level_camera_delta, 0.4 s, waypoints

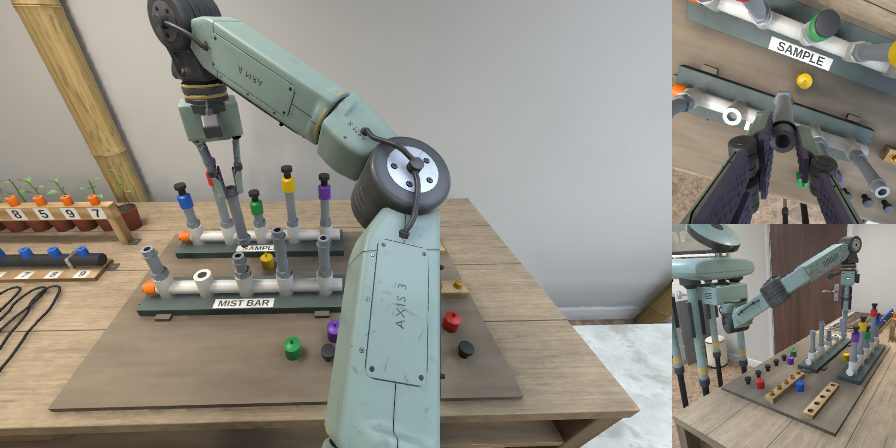R -199 240 465, 1 100 0, 94 -1 35, 18. Base. Head 0 35. Camera 489, 0 58 81, 100 0 0

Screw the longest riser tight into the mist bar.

R436501441500479501497 B500500500 E501500
